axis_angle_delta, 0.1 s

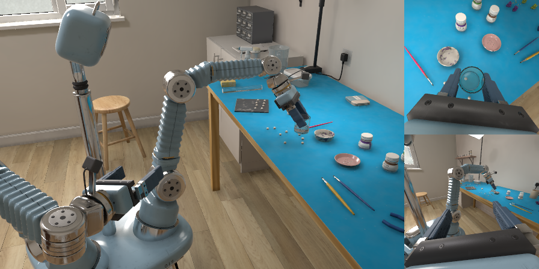R 362 -56 209, -43 90 -7, 87 44 22, 94. L 316 631 100, 55 25 -80, 42 -91 1, 50. Camera 961 -365 634, -69 57 -45, 65 76 -3

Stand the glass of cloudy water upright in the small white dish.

right position: 0.0 0.0 0.0; rotation: 0.30 -0.53 0.79 0.1
left position: 0.3 5.1 -0.9; rotation: 0.18 -0.10 0.98 4.6; gripper: 4.0
